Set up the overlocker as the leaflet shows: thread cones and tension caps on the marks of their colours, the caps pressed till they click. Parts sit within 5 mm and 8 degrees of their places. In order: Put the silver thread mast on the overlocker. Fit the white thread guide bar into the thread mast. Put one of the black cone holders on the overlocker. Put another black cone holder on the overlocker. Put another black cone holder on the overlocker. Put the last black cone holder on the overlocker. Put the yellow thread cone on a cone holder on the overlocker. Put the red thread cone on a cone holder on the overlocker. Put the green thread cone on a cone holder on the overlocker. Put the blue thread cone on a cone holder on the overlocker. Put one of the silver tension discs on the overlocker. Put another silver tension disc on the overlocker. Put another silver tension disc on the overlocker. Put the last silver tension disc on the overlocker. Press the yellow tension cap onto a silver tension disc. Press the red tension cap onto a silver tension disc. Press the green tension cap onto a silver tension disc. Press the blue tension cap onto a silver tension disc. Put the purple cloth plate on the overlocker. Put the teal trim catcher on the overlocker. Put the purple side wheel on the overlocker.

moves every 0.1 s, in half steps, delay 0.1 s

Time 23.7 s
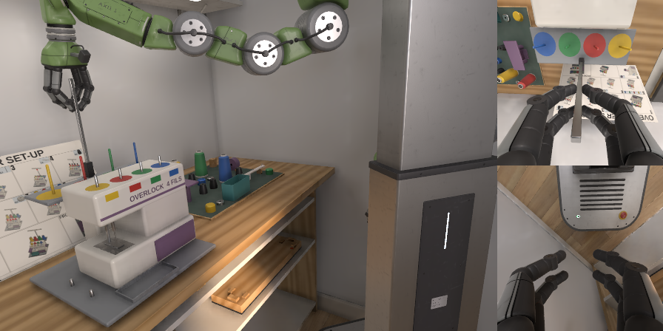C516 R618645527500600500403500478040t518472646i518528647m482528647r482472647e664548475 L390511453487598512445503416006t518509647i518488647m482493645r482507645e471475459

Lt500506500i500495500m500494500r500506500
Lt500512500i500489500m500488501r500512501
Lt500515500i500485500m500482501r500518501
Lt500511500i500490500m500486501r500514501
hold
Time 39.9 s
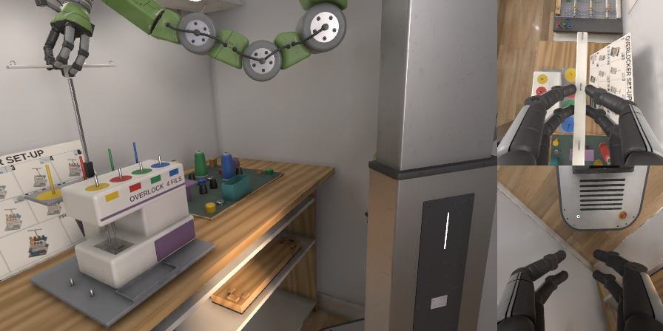C516 R618645527500600500403500478040t518472646i518528647m482528647r482472647e663548475 L392489448476590463416500554011t518514646i518487645m482487646r482513646e473474472

L502508499
L502510499
L502510501
Lt500479490i500530483m500529484r500469483
L502508499t500477488i500534479m500533481r500466480
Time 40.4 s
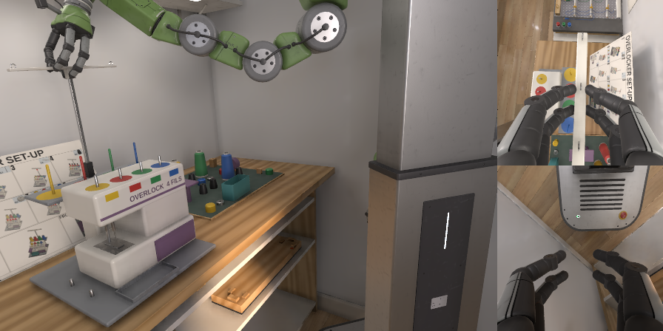C516 R619645527500600500403500478040t518472646i518528647m482528647r482472647e663548475 L393490448476590463416499554011t518514646i518487645m482487646r482513646e473475472

Lt500475486i500537476m500536478r500463477
hold
Li500536477
L502498499m500535479
L502488499
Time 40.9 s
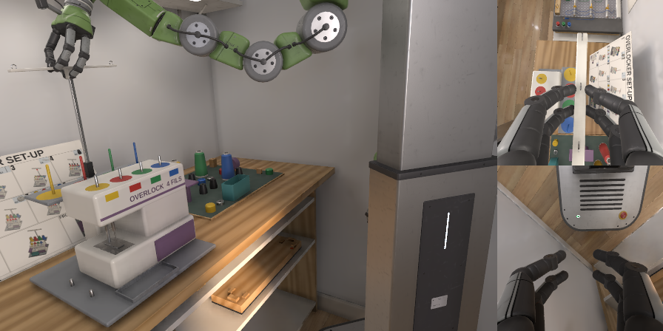C516 R618645527500600500403500478040t518472646i518528647m482528647r482472647e663548475 L392490448476590463416499554010t518513645i518487645m482487646r482513646e473475472

hold
Lt500480490i500530483m500528485r500470484
Lt500483492i500527486m500525488r500473487
Lm500526487
L504496499i500527485
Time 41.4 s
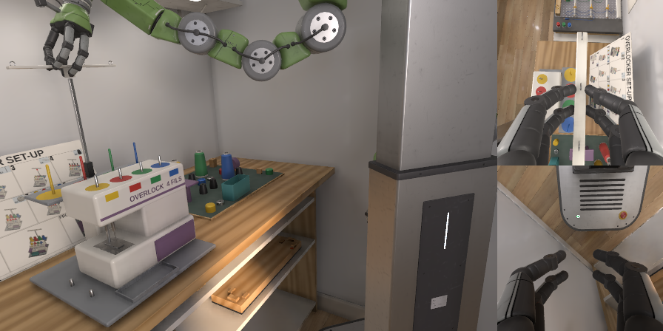C516 R618645527500600500403500478040t518472646i518528647m482528647r482472647e663548475 L392489448476590463416500554011t518514646i518487645m482487646r482513646e473473472

hold
L501500498
L501504498
L501508498
L503510497e495514497
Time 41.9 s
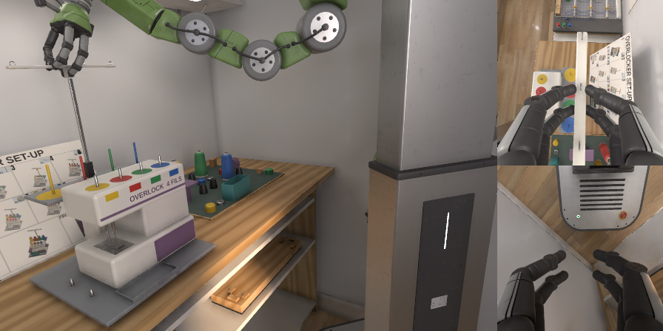C516 R618645527500600500403500478040t518472646i518528647m482528647r482472647e663548475 L392490448476590463416500554011t518514646i518487645m482487646r482513647e473474472

L504508499e496514499
L504504499e496506499
Le498500499
hold
hold
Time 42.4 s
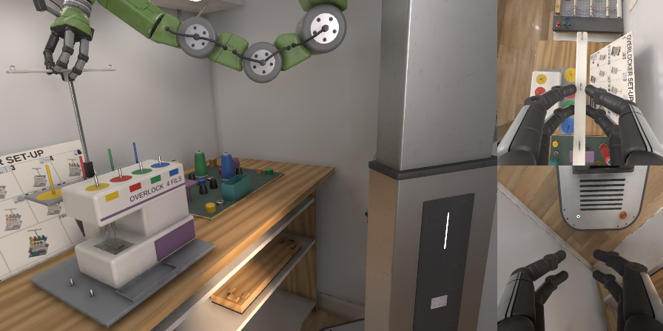C516 R618645527500600500403500478040t518472646i518528647m482528647r482472647e664548475 L392491447476590463416500554011t518514646i518487645m482487646r482513647e472476472

L504510499
L504520499
L502522499
L502516499
hold
L504502501
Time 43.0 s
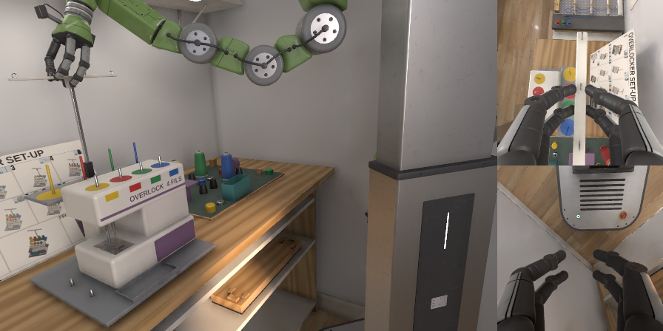C516 R618645527500600500403500478040t518472646i518528647m482528647r482472647e664548475 L392495447476590463416500554011t518514646i518487645m482487646r482513646e473480472

Lt500479490i500530483m500529485r500469483
Lt500477488i500534480m500532482r500466480
Lt500481491i500528485m500526486r500472485
Lt500494497i500510496m500510496r500490496
Lt500501500i500499500m500499500r500501500
Lt500501500i500499500m500499500r500501500
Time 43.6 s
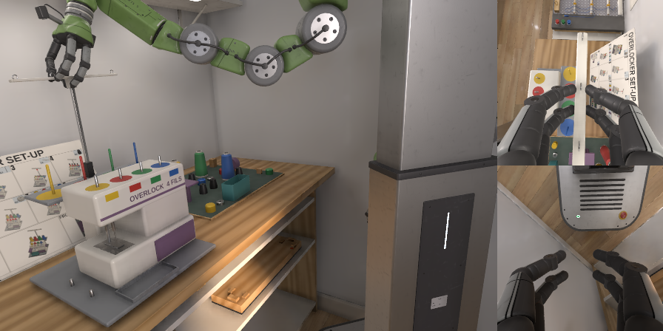C516 R618645527500600500403500478040t518472646i518528647m482528647r482472647e664548475 L392495448476590463416500554013t518515646i518486646m482486646r482515647e473480472

Lt500501500i500498500m500498500r500501500
Lt500502500i500498500m500498500r500502500
Lt500506500i500495500m500494500r500507500
Lt500512500i500488500m500488500r500513500
Lt500509501i500490501r500511500
